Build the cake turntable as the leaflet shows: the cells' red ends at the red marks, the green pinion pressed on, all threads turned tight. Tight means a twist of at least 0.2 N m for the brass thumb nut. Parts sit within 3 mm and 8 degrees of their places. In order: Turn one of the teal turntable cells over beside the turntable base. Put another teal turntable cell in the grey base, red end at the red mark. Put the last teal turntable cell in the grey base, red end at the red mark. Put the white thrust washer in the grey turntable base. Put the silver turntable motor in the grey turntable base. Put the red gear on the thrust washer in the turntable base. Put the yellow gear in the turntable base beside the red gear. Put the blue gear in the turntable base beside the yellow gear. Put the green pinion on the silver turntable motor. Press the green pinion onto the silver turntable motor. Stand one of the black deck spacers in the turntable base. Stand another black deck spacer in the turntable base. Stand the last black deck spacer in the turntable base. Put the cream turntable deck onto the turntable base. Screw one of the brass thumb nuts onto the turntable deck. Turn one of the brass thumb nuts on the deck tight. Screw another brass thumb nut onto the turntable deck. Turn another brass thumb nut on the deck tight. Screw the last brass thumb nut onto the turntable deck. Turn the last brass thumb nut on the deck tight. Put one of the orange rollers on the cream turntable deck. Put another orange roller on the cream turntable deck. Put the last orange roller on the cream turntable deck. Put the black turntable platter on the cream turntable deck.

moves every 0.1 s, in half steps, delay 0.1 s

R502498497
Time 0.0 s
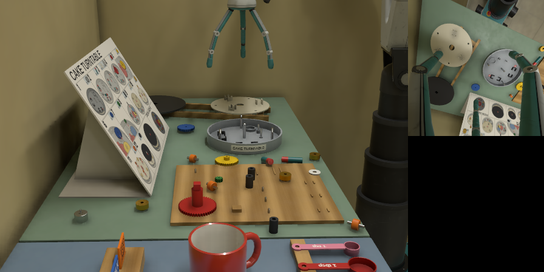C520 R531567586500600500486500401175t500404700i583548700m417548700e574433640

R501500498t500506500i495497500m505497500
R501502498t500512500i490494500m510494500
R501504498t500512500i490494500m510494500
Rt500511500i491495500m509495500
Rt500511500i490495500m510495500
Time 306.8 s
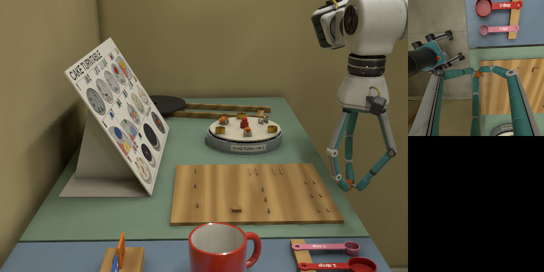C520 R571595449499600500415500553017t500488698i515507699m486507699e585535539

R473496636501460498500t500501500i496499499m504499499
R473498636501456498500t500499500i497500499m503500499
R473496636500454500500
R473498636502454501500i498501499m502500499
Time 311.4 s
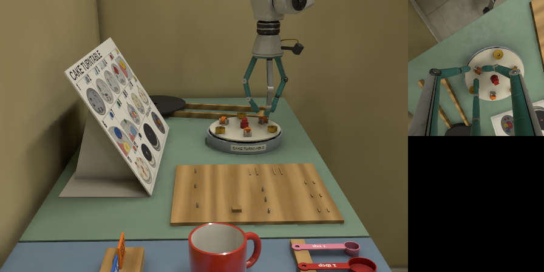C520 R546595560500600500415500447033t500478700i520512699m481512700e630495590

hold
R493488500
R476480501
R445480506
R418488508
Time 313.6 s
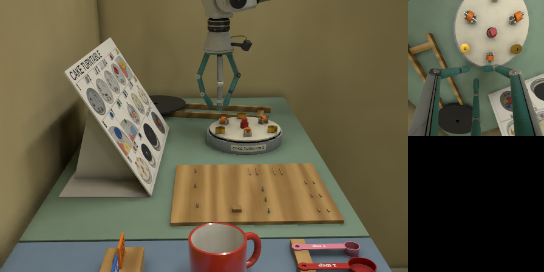C520 R514594573500600500415500447033t500478700i520512699m481512700e604509590

B515442501
B516441501
B516441500
B516443500
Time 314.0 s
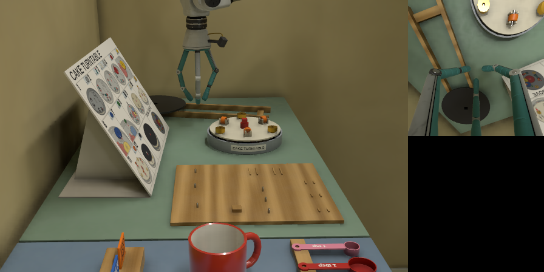C520 R498595593500600500415500447033t500478700i520512699m481512700e589509610

B515446500
B513452500
B510460500
B508469500
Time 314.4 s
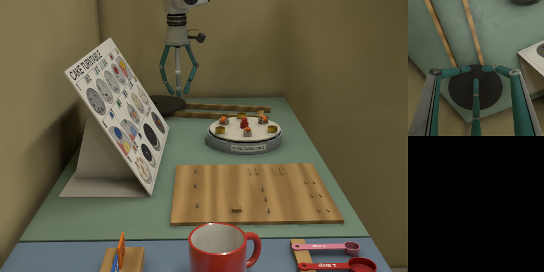C520 R484595612500600500415500447033t500478700i520512699m481512700e575509628

B506478500
B503488500
hold
hold
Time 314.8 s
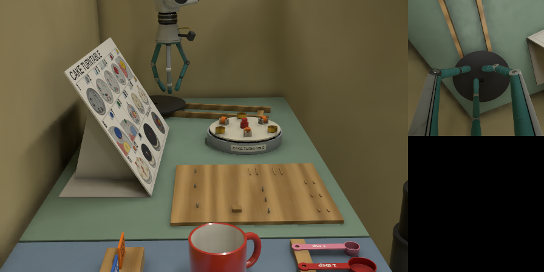C520 R478595620500600500415500447033t500478700i520512699m481512700e569509637

hold
hold
hold
hold
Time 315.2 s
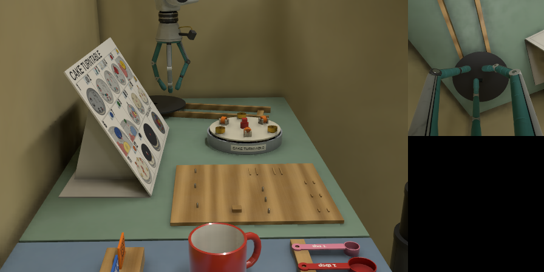C520 R479594619500600500415500447033t500478700i520512699m481512700e569509637

hold
hold
hold
R501494498t500499500
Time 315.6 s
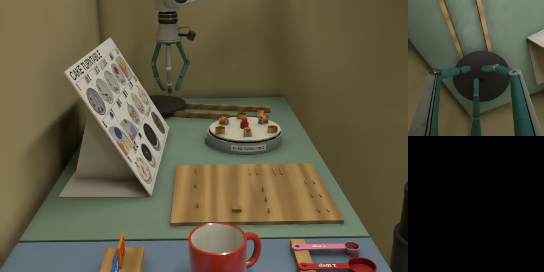C520 R478595620500600500415500447033t500478700i520512699m481512700e569509637

R492486498500502500500t500494500i505502501m495502500
R480478497500510500500t500488500i510505501m490505500
R470480496500532500500t500484500i514508500m486508500
R464486497500558500500t500483500i515509500m485509500
R464494497500574500500t500484500i515509500m485509500
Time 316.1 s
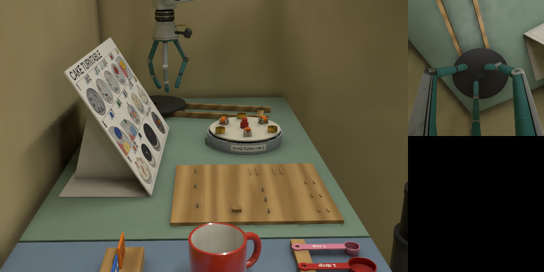C520 R475593620500600500412500452055t500466700i529517700m471517700e567510635

R467496496502582501500t500484500i515509500m485509500
R467496496502582501500t500483500i515508500m485509500
R467498496502578501500t500483500i515508500m485509500
R467506496500558500500t500483499i515508499m485508499
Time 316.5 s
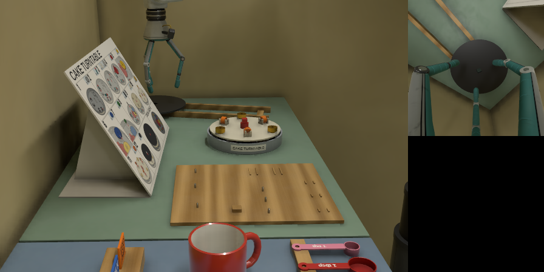C520 R469592619500600500400500495100t500443700i549528700m452528700e561513630

R469514497500534500500t500484499i515509499m485508499
R480512497t500484500i515509500m485508500
R492506498t500483500i515509500m485509500
Rt500483500i514508500m485509500
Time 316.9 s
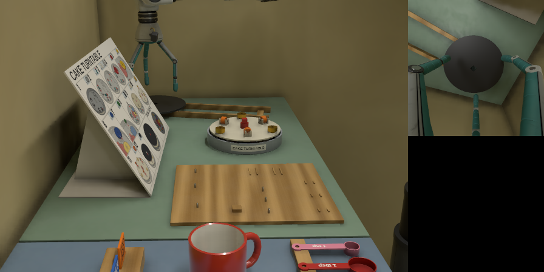C520 R464594619501600500402501521139t500424699i566538699m435538699e556516624

Ri510506500m490506500
R503496499
hold
Rt500498499i501501499m499501499
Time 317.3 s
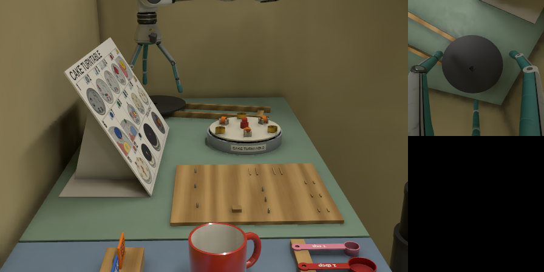C520 R463595619501600500402501522175t500404699i584548700m417548700e556516624

Rt500491496i507504495m492504495
Rt500481490i516509489m484509489
Rt500477486i520512485m479512485
Rt500482488i517510487m483510487
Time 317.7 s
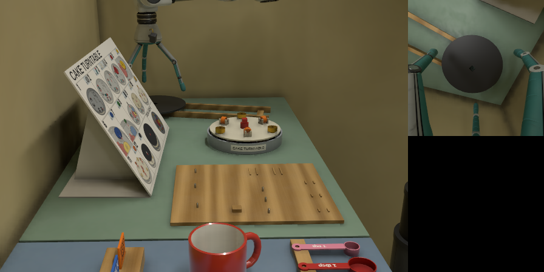C520 R463595619500600500402501522175t500389692i595555692m405555692e556516624

hold
hold
hold
hold
R508508502502524501500t500506502i495497502m505497502
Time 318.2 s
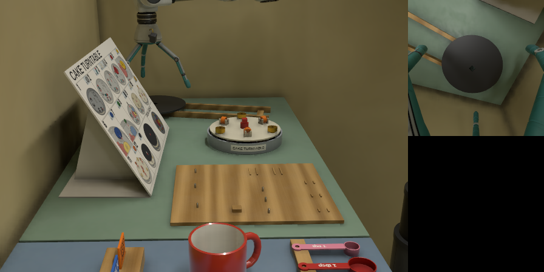C520 R463595619500600500402501522175t500377683i608562682m392562682e556516624

R510518506502548501500
R515528509502572501500t500506503i495497503m505497503
R515530509500582500500t500504503i495497504m505497504e506506501
R512536507499584502500t500504502i494496504m506496504
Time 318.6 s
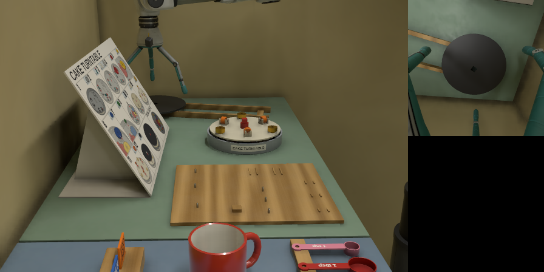C520 R464598620500600501412500548175t500384686i602559685m398559685e557517625

R511542505500576500500t500516506i479488509m521488509
R508548502500552500500t500503502i497498502m503498502
R506546499t500509504i489494505m511494505
R504530498t500514505i483490506m518490506
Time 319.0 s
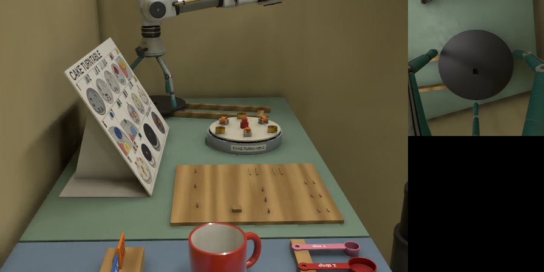C520 R465606621501600500438500579175t500393691i590552691m410552691e557518625

R504514498502502501500t500493497i508505497m492505497
R506506499t500489495i511507495m489507495
R503508499500500500500t500487494i513508494m486508494
Rt500496498i505503497m495503497
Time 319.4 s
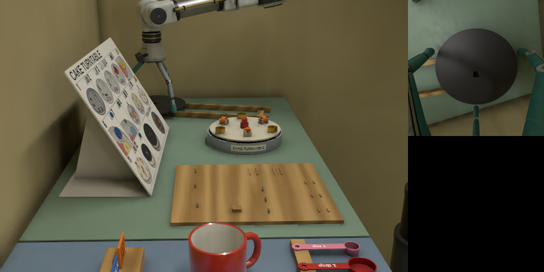C520 R465610621500600501440499580175t500387688i597556689m403556689e557520624

Rt500500501i500499500m500499500
Rt500506504i493496505m507496505
R504498498t500511508i489493509m511493509
Rt500512508i490494508m510494508
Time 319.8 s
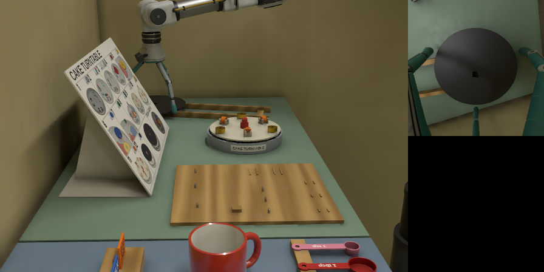C520 R465610621500600501440500580175t500389690i596556690m404556690e557520624

Rt500505502i495497502m505497502
Rt500508502i491495503m510495503
Rt500508502i490494503m510494503
R503498499t500508503
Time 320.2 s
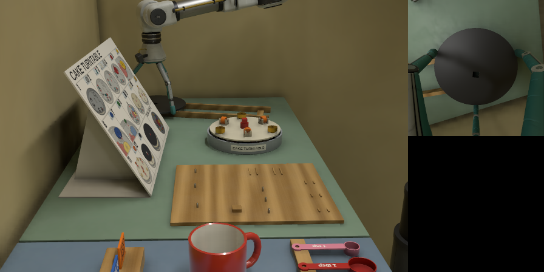C520 R465610621500600501440500580175t500395693i591552694m409553694e557520624

hold
hold
Ri491495504
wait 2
R504482498
R503464499
R503432499
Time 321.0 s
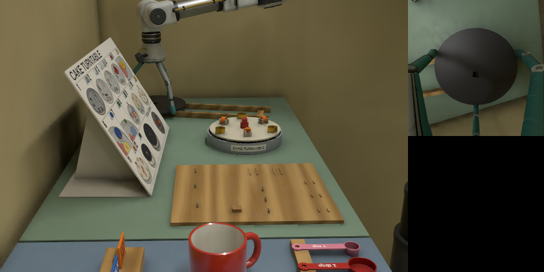C520 R465609621501600501440500580175t500395694i591552694m409552694e557520624

R505406496
R515388483
R530388467500498500500
R550408442500492500500
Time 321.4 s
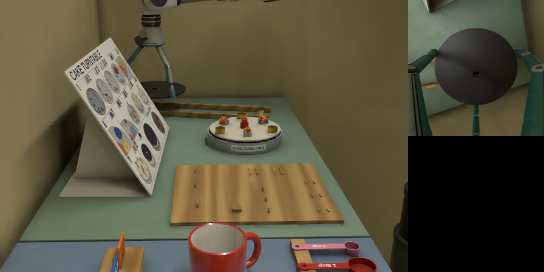C520 R466595620500600501440499580175t500395694i591552694m409552694e559516627

R568438420500482500500
R579466406498466499500
R583484401498452499500
R585492397498442499500
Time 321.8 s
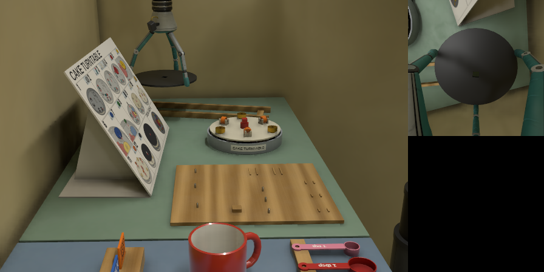C520 R476585607499600501430499572175t500395694i591552694m409552694e565511633

R586496398499440497500
R586496398499438497500
R586496398498438499500
R585496397498442499500
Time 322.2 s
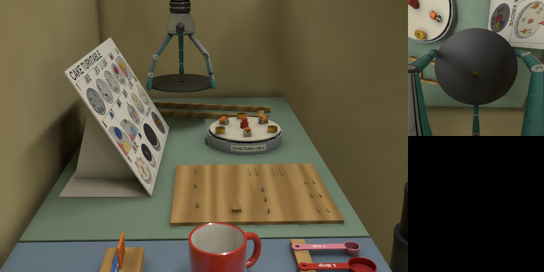C520 R490584590499600501410499543175t500395694i591552694m409552694e570508637

R585500400498448499500e500498500
R576518408498464499500e497502498
R565538421498480499500
R545550446
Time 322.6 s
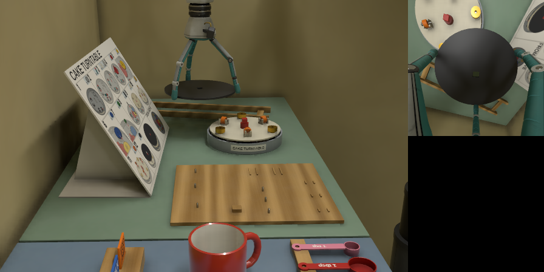C520 R504586574499600500401499516175t500395694i591552694m409552694e570508637

R528548470
R512532488
R507516497500500500500
hold
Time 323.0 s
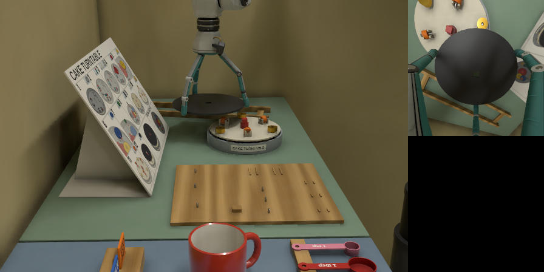C520 R508594568499600500401499514175t500395694i591552694m409552694e569511636

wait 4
Rm510494505
R502496501
hold
hold
hold
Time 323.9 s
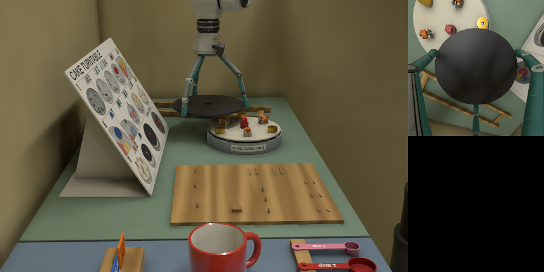C520 R508595569499600500401499514175t500395694i591552694m410552694e569511636

R518496485500504500500
R538496472500508500500
R569496449501520498500
R590496434501532498500
